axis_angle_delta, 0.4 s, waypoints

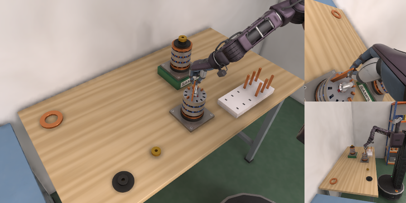R 509 101 234, 5 3 -100, 89 46 6, 0, tips 14 34 104, 16 47 105, 6 38 53, -8 36 47, -18 35 43. Base. Camera 19 681 891, 56 -42 -72, -60 -80 0

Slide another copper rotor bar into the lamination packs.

position: 0.0 0.1 -0.5; rotation: -0.14 0.14 -0.98 2.5; gripper: 0.0; thumb: 0.3 1.3 -0.5; index: 0.1 -1.3 -0.5; middle: 0.0 0.0 0.0; ring: 0.0 0.0 0.0; little: 0.0 0.0 0.0
base: -0.1 0.0 0.0
